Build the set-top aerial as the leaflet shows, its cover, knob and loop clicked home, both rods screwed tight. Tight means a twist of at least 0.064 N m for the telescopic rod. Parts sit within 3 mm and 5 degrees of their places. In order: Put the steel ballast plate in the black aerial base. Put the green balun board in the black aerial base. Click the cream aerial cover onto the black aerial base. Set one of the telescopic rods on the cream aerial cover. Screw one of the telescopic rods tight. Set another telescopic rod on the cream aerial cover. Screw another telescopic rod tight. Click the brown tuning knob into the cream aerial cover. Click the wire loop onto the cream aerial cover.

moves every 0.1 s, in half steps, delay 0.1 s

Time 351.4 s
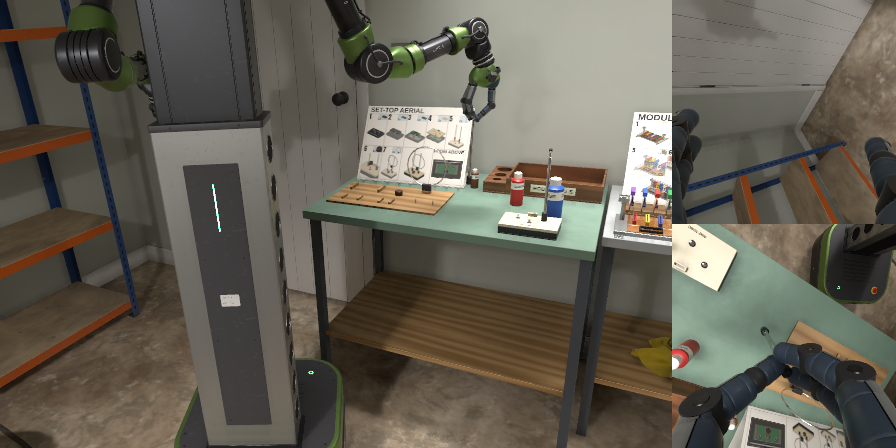C522 R597582643477596487404475490000t500492645i512501644m488509646e517536609 L374574654503550587498587450126t500575645i512426647m488426647e372517529

R508502487
R513504481500506500500
R520508473500508500500
R529510465500510500500
R537514455500512500500
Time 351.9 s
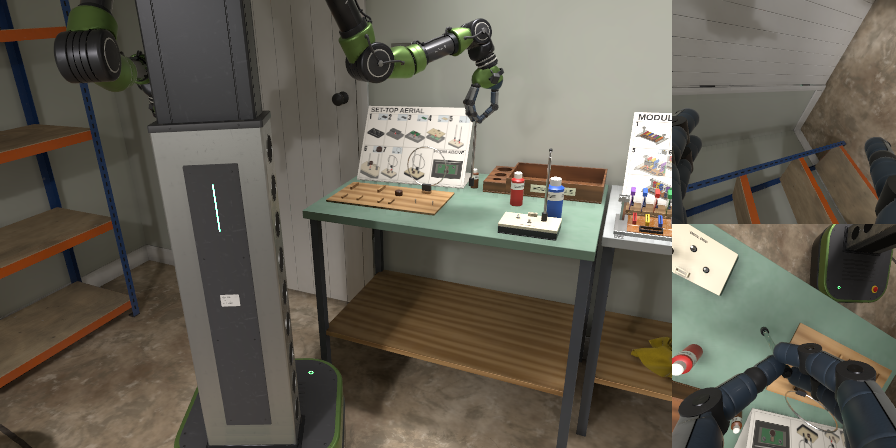C522 R600583641476596488403475492000t500492645i512501644m488509646e519535609 L374574654503550587498587450126t500575645i512426647m488426647e372517529

R544518444500514500500
R551520437499516498500
R556520434499516498500
R555522432499518498500
R551520437500516497500
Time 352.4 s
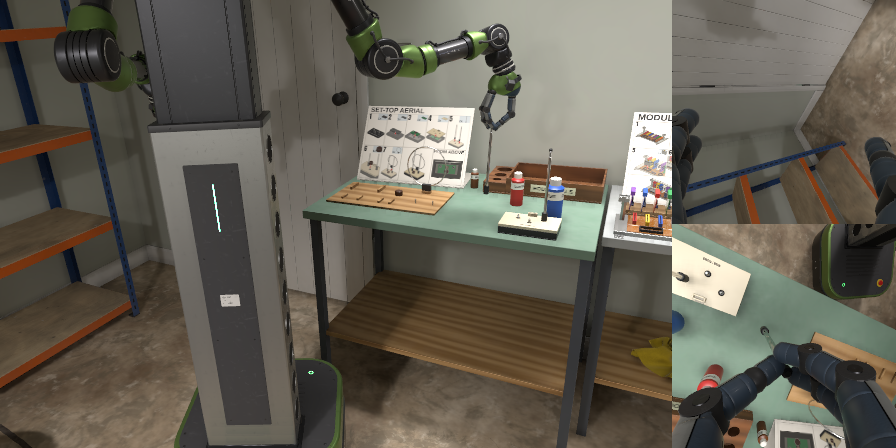C522 R609587630475596490403475502000t500492645i512501644m488509646e525533606 L374574654503550587498587450126t500575645i512426647m488426647e372517529

R546518443502516499500
R538514453500512500500
R531510461500510500500
R522506472499508498500
R513504481
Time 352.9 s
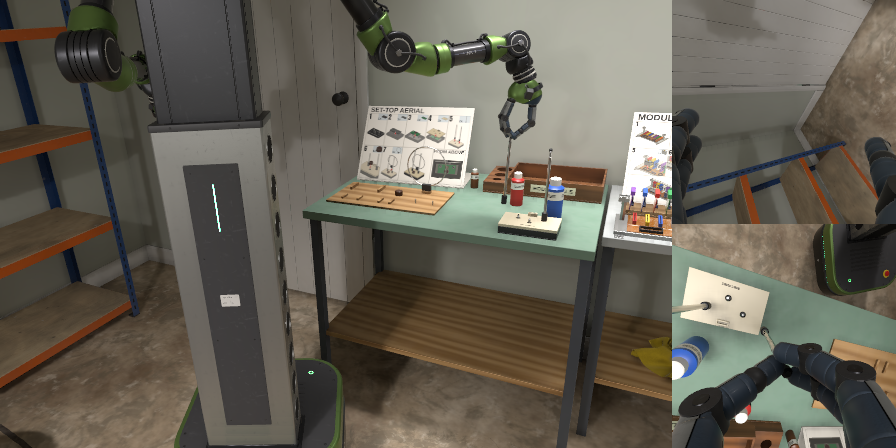C522 R619591618474596493404475512000t500492645i512501644m488509646e533529604 L374574654503550587498587450126t500575645i512426647m488426647e372517529

R507502490
R503500493
hold
hold
hold
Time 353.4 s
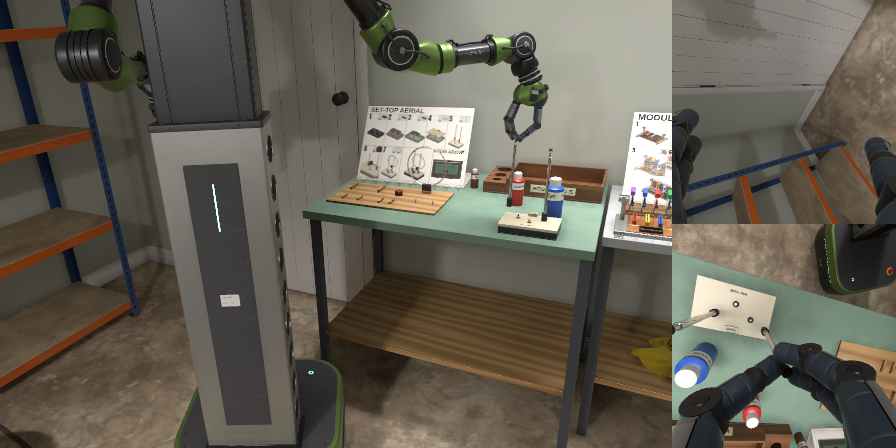C522 R621591616474596493404475514000t500492645i512501644m488509646e534528603 L374574654503550587498587450126t500575645i512426647m488426647e372517529

hold
hold
hold
hold
hold
